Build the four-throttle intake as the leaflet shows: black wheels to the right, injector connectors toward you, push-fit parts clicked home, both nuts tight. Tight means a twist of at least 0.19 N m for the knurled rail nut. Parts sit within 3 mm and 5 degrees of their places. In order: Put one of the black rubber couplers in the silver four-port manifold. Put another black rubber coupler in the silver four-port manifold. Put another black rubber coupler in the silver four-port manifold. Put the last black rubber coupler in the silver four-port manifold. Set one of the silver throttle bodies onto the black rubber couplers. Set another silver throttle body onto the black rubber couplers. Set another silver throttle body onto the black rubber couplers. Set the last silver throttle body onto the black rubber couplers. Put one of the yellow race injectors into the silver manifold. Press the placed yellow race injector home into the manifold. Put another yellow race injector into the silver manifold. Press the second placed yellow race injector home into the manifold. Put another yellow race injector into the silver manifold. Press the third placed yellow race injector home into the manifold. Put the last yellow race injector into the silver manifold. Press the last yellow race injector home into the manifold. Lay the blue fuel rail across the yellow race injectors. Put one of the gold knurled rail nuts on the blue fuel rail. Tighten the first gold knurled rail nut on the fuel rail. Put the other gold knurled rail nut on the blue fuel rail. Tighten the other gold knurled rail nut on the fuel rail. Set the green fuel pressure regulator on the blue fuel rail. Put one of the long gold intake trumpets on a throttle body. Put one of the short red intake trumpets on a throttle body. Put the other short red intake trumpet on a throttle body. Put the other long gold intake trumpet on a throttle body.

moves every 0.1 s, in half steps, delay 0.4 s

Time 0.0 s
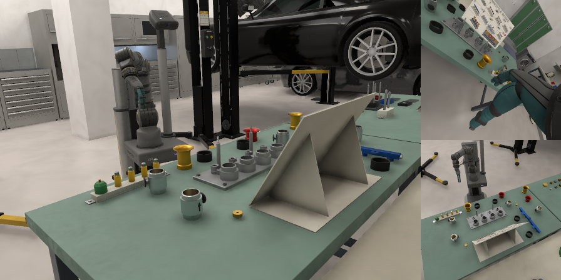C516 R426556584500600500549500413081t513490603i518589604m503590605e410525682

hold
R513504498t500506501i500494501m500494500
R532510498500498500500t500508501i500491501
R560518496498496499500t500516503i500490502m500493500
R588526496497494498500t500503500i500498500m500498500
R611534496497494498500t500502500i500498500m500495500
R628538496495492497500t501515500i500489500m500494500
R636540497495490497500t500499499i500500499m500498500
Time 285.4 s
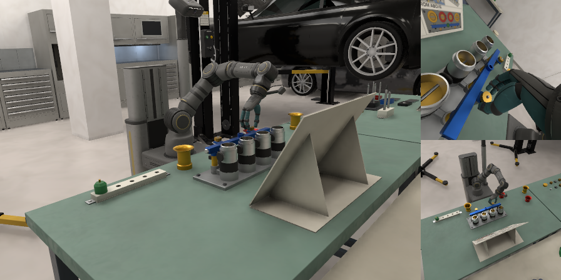C516 R536575549501600500431501428031t513518605i518561605m503561606e501531629

R500512500499354502500
R498506499497358501500
R498504496498358499500
R498502496498354499500
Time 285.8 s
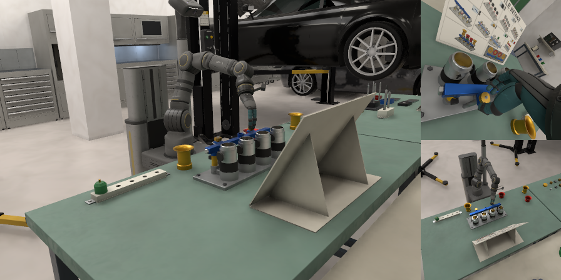C516 R536574549501600501513501401032t513517605i518561605m503562606e474519630

R498500496499346497500
R500496496500340496500
R500494496500336496500
R499494497502336497500
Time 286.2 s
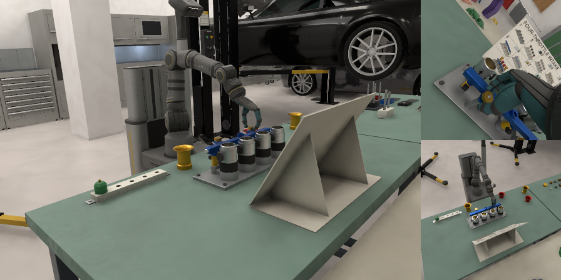C516 R536576550499600501580501440032t513517605i518561605m503562606e462516621

R498496496502336497500t500503500i500499500m500498500
R497496498504344498500t500507500i500495500m500494500
R496496495503358499500
R498496496503392499500t500506500i500495500m500494500
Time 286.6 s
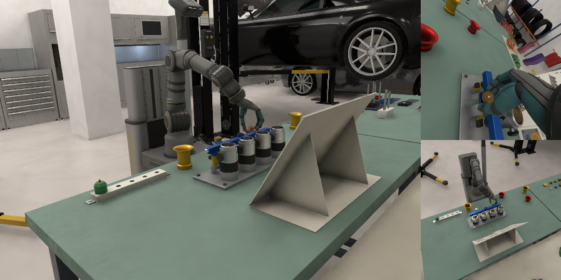C516 R535576550498600500600502508032t513517605i518561605m503561606e466516604

R498496496502432501500t500500499i500495500m500494499
R498496499502466501500i500495500m500494499
Rt500504499i500499500m500499500
Rt500511498i500496499m500499499
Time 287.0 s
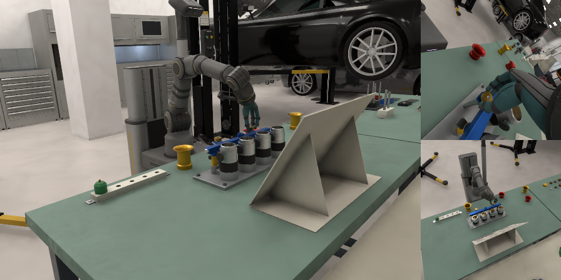C516 R535576550500600499550501587024t513521605i518558605m503557606e476522586

R497496498500498500500t501517496i500493497m500497498
Rt501517495i500490496m500495497
hold
R497498501500504500500
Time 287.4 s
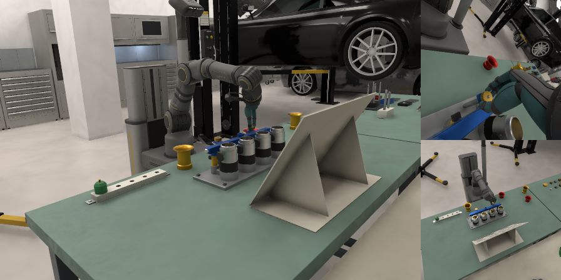C516 R535576549500600500523500597020t513521604i518555606m503553606e480526581

R499498502500540500500m501495498
R499496502500588500500
R501496503500628500500t502514496i499492498m501495499
R501496503501650498500t503515496i499491498
R501496503501660498500t504516495
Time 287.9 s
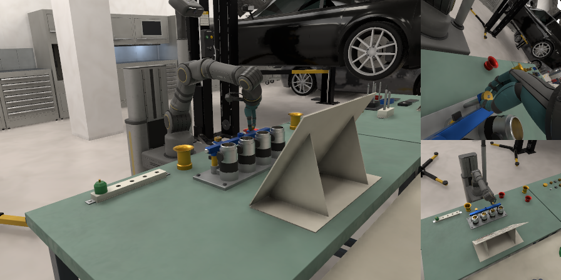C516 R535576549500600500522500598017t513525604i518555605m503554605e480526581

R501496503501664498500m500495498
R500498500501666498500
R500498500499664497500
R502496501499658497500e469498612
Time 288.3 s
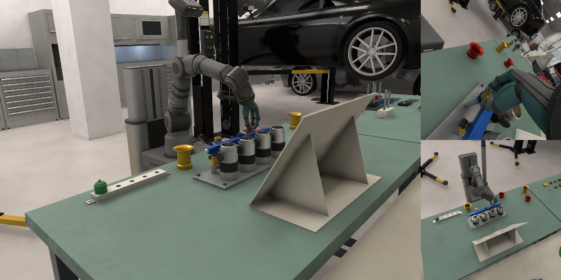C516 R535576549499600499570501571017t512524604i518554605m503553605e473520591

R503496499498650496500
R503496499498644496500
R503496499497640498500
R504496498497640498500t504514496i499489497m501493498e558514548
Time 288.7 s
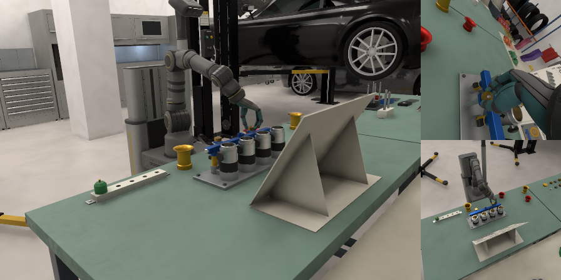C516 R536576550498600501600502491017t512525604i518554605m503554605e464515610

R502496497496636500500
R502498497496630500500
R502496497496628500500e583514489
R500494496496628500500
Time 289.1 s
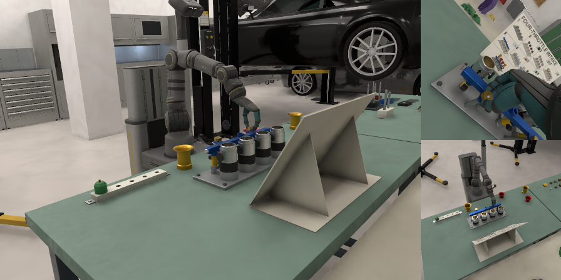C516 R536576550499600502563502422017t512525604i518555606m503554606e464516623

R500494496496630500500
R500498496498640499500
R500500496500650500500
R500502496503658499500
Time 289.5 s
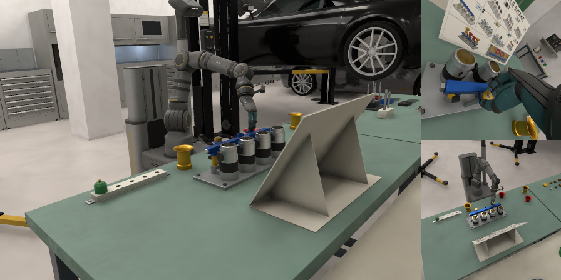C516 R536576549500600501496501400017t513525604i518555606m504554606e475518625

R500504496502654501500t503513496i499492497m500496498e617590404
R499504497502616501500t501505499i500497499m500499499
R499502497503566502500t500499500i500501500m500501500
R499500497502522501500t500499500i500501500
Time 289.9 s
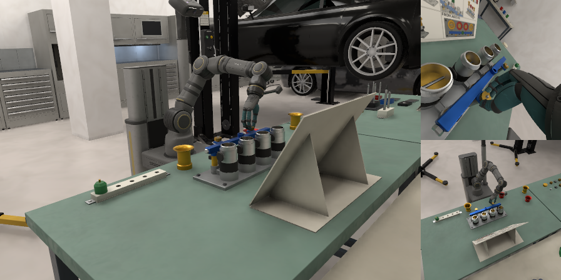C516 R536575549501600499430500429017t513524605i518554606m504553606e496527626

R499500497502494501500t501498500i500502500m500502500
R499500497500454500500t501498500i500502500m500502500
R499498497500414500500t501495500i500505500m500506500
R500498500500382500500t500495500i500505500m500508500e414432575
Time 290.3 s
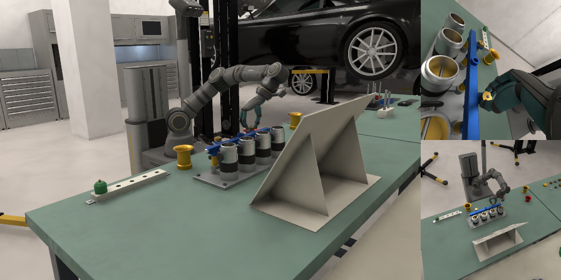C516 R536575549500600499401500489019t512523605i518555605m504554606e511538614

R501498503500364500500t500497500m500506500
R502498501500358500500i500501500m500502500
R502500501499356502500
R502504501499358502500e350434503
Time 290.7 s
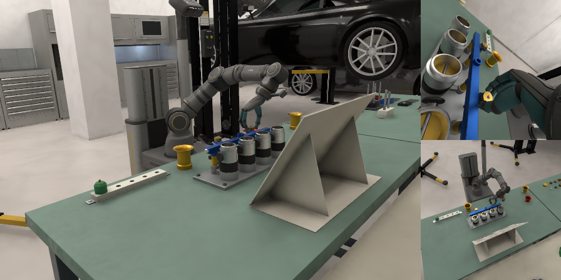C516 R536575548500600500404500473024t513521605i518558606m504557606e509536617

R503508502501360503500e369456502
R502510504501360503500e393474505
R501508503500360500500e408482499
R499504502498360499500e421486484
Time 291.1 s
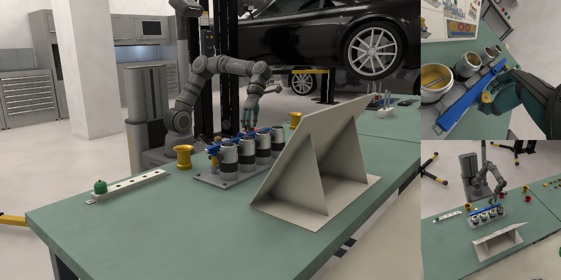C516 R536574549501600500439500420032t513517605i518561606m504562606e489523626

R497500498498362499500
R498500496498362499500
R498498496498362499500
R500498496498390496500
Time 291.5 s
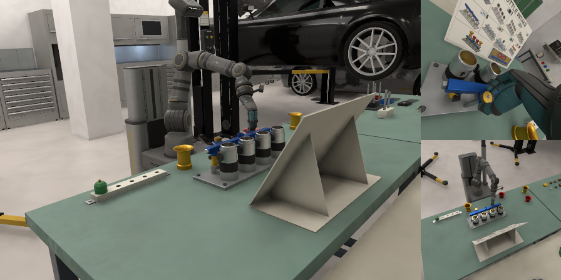C516 R536575550500600501522501402032t513517605i518561606m504562606e470517626

R500496496498430496500
hold
hold
R501498498501496498500
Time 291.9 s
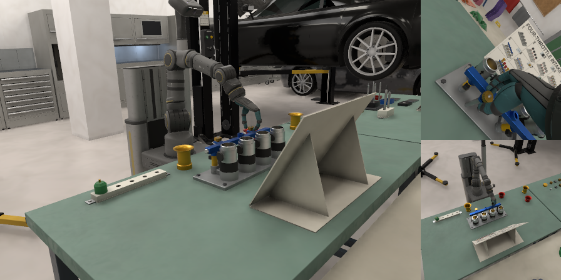C516 R536576550499600501582502443032t513517605i518561606m504562606e462515620

hold
hold
R499500497t500503500i500498500m500498500
R499502497502502501500t500507500i500494500m500494500
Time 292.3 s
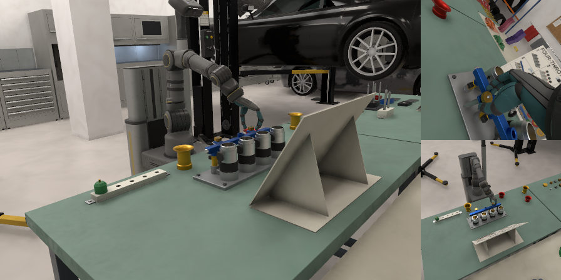C516 R536576550500600499596500470032t513517605i518561606m504562606e462515615

R499502497501504503500
Rt500506500i500494500m500494500
R499500497500506500500t500505500i500494500m500494500
R499500497500514500500t500500499i500499499m500494499
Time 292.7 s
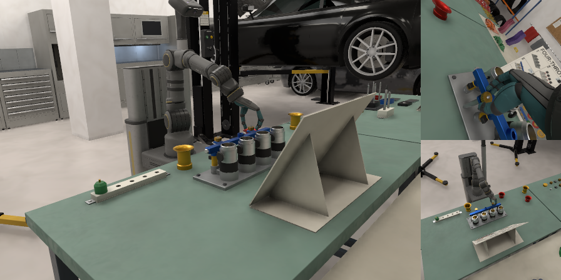C516 R536575550501600500596499471030t513519605i518560606m504561606e462515615

R499500497500540500500t500506498i500496498m500497498
R499500497500568500500t501516495i499491497m500496497
R500500500500590500500t502524491i499485495m500493496
R501498498498602499500t502521492
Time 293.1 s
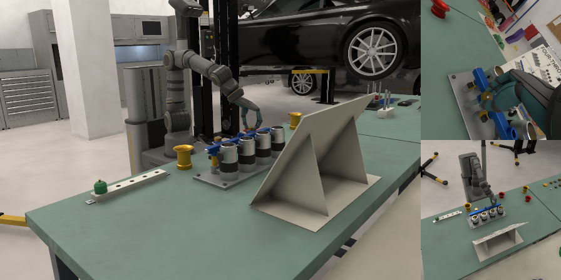C516 R536576550500600500595500468019t513523605i518555606m504555606e462515615

R501498498498606499500t501520493e529508545
R502498497498606499500t501521492i499484495m501491497
R500498496498600499500
R499498497498596499500
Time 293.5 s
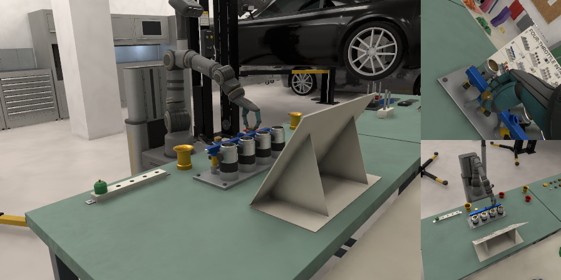C516 R536576550499600501578501437017t513526604i518554605m503555605e461515619

R499498497498590499500e537502480
R499500497498588499500
R498498496498582499500e536500458
R498496496498578499500
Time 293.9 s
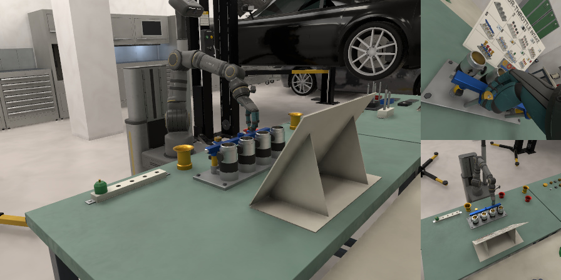C516 R536576550499600501533501406016t513526604i518554605m503555605e466516624

R497496498498576499500t504522492
R497498498500578500500
R497500498501582498500
R497500498503584499500t506523491
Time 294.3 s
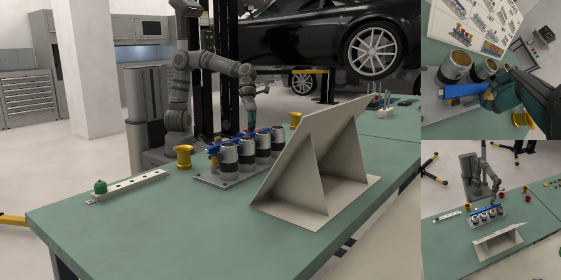C516 R536576549499600500487500401016t511525604i518553606m504555606e472516620

R496500500503586499500
R497500501502586501500t509523491
R498500499500586500500
R501500498500586500500e573552459
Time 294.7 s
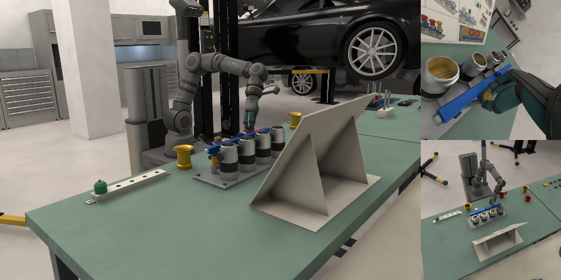C516 R536576549500600499447499415016t509525604i518553605m504555606e485520622

R500500500501586498500t512523491i499486494m500494497
R500500500501586498500
R500500500501572498500t515523491
hold
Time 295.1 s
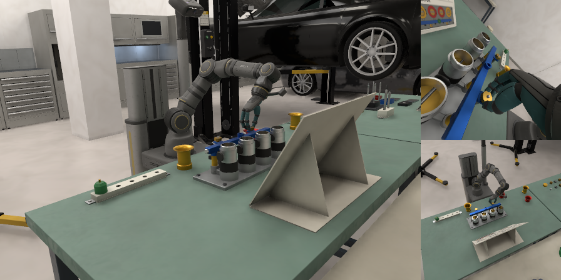C516 R536576549500600500415499448016t507525604i518553606m504553605e500529622

R499498497503524499500t517522491i497485494
R498498499500488500500
Rt518523491i497484494m500495498
hold
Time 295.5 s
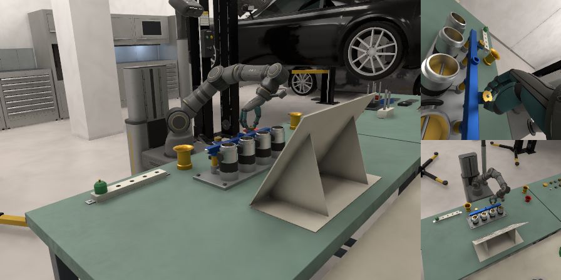C516 R536576549500600499401500488014t505526603i520553605m504553604e509536614

Rt515522491m500499500
hold
R500500496500502500500
hold
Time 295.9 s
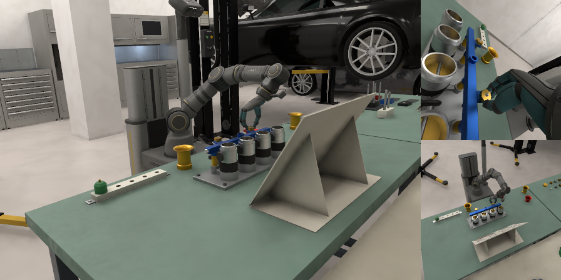C516 R536576550499600500401499487013t509527603i517554605m504550603e510537614

hold
hold
Rt513520492i500484494
R501500491501498498500t506509498i500493498
